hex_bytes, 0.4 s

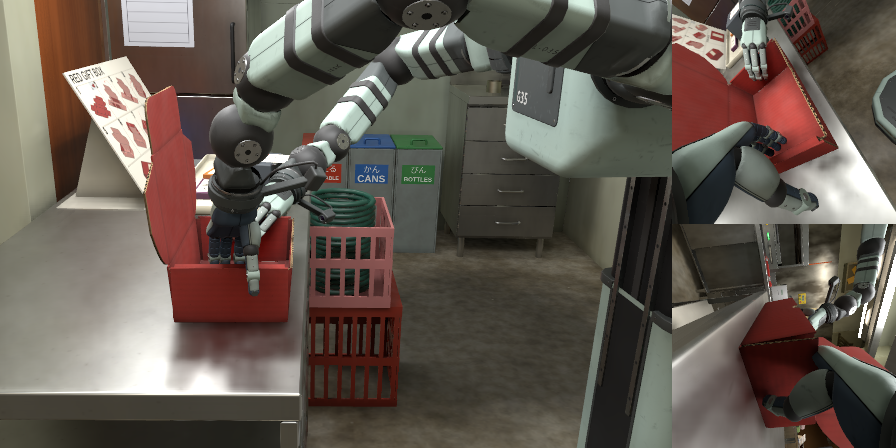R -132 365 993, -57 74 -36, 3 -42 -91, 18, tips 13 22 105, 17 52 104, 3 54 104, -11 56 104. L -108 335 771, 11 96 -26, 39 -28 -88, 71, tips 12 3 104, 18 -81 105, 3 -81 105, -11 -81 103. Base. Camera 1244, 1 31 95, 100 -2 0

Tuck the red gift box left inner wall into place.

800800800800800800C6880080080080D7F68018008008008008008008778267CB6D399754E0837FF82E7FA8017D48017FF7C58017FF7CA7F5800800800
